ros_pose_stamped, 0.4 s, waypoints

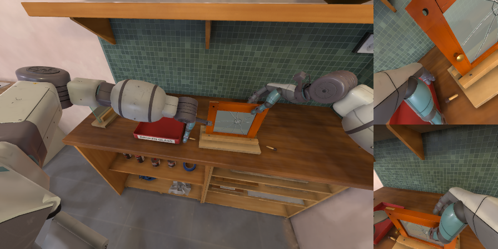R 693 -61 241, -14 56 -82, 97 25 1, 41, tips 21 27 153, 30 88 154, 6 89 154. L 601 222 71, -3 15 -99, -98 -21 0, 119, tips 22 13 152, 30 -129 154, 6 -127 155. Base. Head 22 43. Camera 114 31 605, 68 27 -69, 37 -93 0
right_pose: {position: {x: 0.6928, y: -0.0610, z: 0.2411}, orientation: {x: -0.585, y: -0.753, z: -0.187, w: 0.235}}
right_gripper: {position: 0.0407}
right_thumb: {thumb_x: 0.0208, thumb_y: 0.0275, thumb_z: 0.1532}
right_index: {index_x: 0.0299, index_y: 0.0884, index_z: 0.1543}
right_middle: {middle_x: 0.0063, middle_y: 0.0887, middle_z: 0.1542}
left_pose: {position: {x: 0.6012, y: 0.2225, z: 0.0712}, orientation: {x: -0.776, y: 0.625, z: 0.061, w: 0.050}}
left_gripper: {position: 0.1190}
left_thumb: {thumb_x: 0.0216, thumb_y: 0.0133, thumb_z: 0.1520}
left_index: {index_x: 0.0300, index_y: -0.1291, index_z: 0.1538}
left_middle: {middle_x: 0.0059, middle_y: -0.1269, middle_z: 0.1546}
base: {forward: 0.0000, left: 0.0000, turn_left: 0.000}
head: {pan: 0.381, tilt: 0.756}

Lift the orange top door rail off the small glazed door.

right_pose: {position: {x: 0.6931, y: -0.0608, z: 0.2407}, orientation: {x: -0.585, y: -0.753, z: -0.187, w: 0.236}}
right_gripper: {position: 0.0404}
right_thumb: {thumb_x: 0.0210, thumb_y: 0.0275, thumb_z: 0.1532}
right_index: {index_x: 0.0301, index_y: 0.0887, index_z: 0.1543}
right_middle: {middle_x: 0.0063, middle_y: 0.0890, middle_z: 0.1541}
left_pose: {position: {x: 0.6012, y: 0.2225, z: 0.0832}, orientation: {x: -0.776, y: 0.625, z: 0.061, w: 0.050}}
left_gripper: {position: 0.0991}
left_thumb: {thumb_x: 0.0216, thumb_y: 0.0000, thumb_z: 0.1532}
left_index: {index_x: 0.0300, index_y: -0.1193, index_z: 0.1550}
left_middle: {middle_x: 0.0059, middle_y: -0.1157, middle_z: 0.1544}
base: {forward: -0.0003, left: 0.0003, turn_left: -0.001}
